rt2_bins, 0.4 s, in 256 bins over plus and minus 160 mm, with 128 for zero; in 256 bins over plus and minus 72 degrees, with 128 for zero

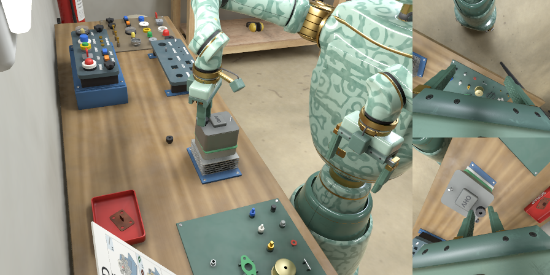R 490 -211 176, -1 0 -100, 84 54 -1, 30. L 340 138 198, 0 -1 -100, 0 100 -1, 110. Base. Camera 958 368 740, -49 -59 -65, -80 59 6

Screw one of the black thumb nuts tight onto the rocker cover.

0 128 128 128 128 128 131 254 128 128 128 128 128 128 0 128 128 128
